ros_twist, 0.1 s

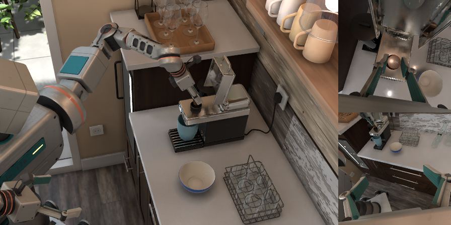R 383 -77 423, 27 77 -58, 95 -30 5, 144. L 451 649 268, 33 35 -88, 73 -68 0, 36. Camera 960 -545 1460, -33 62 -71, 87 50 3

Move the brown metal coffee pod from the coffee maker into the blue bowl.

right_twist: {linear: {x: 0.000, y: 0.000, z: 0.000}, angular: {x: 0.00, y: 0.00, z: 0.00}}
right_gripper: {position: 0.144}
left_twist: {linear: {x: 0.000, y: 0.001, z: 0.042}, angular: {x: 0.00, y: 0.00, z: 0.00}}
left_gripper: {position: 0.035}
